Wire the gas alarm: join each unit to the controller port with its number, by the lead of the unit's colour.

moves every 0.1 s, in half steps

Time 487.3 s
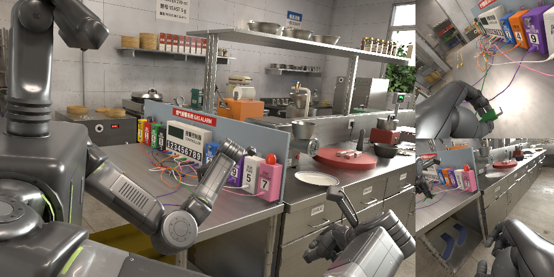C513 R562598417443574535552500585013t517527606i517567608m506543574r490540566l478539559e524568324 L510603521503598520554515417011t514466624i523440625m506440624r490457555l478458550e484598431

hold
B500502500
B499506500
B497511500
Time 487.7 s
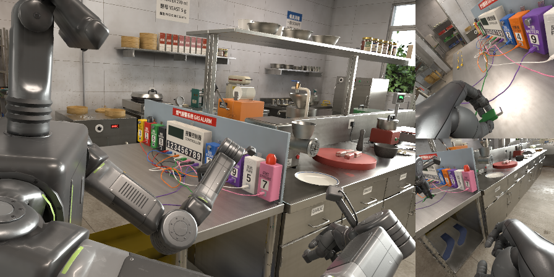C513 R561598418443574535552500585013t517527606i517567608m506543574r490540566l478539559e523568324 L510603521503598521554516417011t514466624i523440625m506440624r490457555l478458550e484598432

B495517500
B494524500
B493530500
B491535501
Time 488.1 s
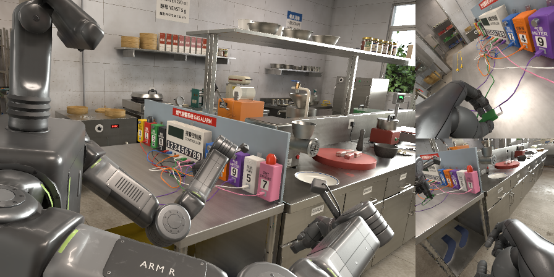C513 R556598428443574535552500585013t517527606i517567608m506543574r490540566l478539559e519568333 L505603531503598520554516417011t514466624i523440625m506440624r490457555l478458550e479598441

B490540501
B489545501
B488550500
B486554500
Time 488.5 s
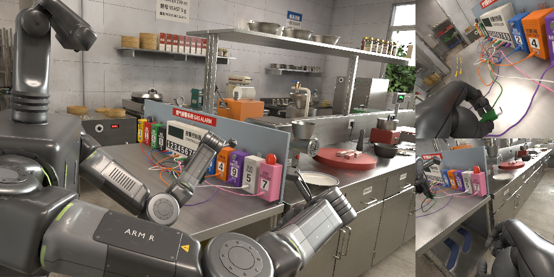C513 R547598445443574535552500585013t517527606i517567608m506543574r490540566l478539559e510568349 L495603549503598520554516417011t514466624i523440625m506440624r490457555l478458550e471598457

B485558500
B485562501
B484564501
B483567501
